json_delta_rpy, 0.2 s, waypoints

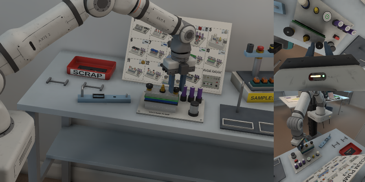R 447 -572 100, 0 -1 -100, 47 -88 1, 32. Base. Camera -1063 -479 863, 89 3 -46, 7 -99 7

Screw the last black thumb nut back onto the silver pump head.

{"arm": {"position": {"x": 0.0, "y": 0.0, "z": -0.2}, "rotation": {"roll": 0.0, "pitch": 0.0, "yaw": 0.3}, "grip": 0.36}}
